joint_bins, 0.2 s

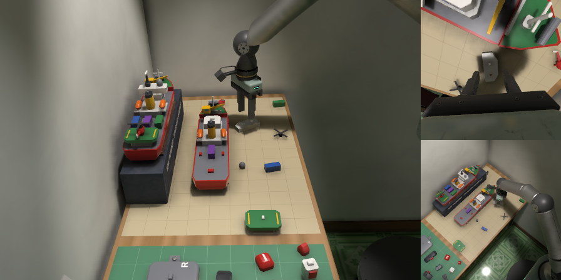R joints 23 50 6 83 -6 47 -45, 612 -199 60, 0 0 -100, 50 -87 0, 49. Torso joints 514. Camera 660 850 649, 6 -83 -55, -100 -3 -6

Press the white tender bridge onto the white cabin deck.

128 134 128 128 128 121 129 113 128
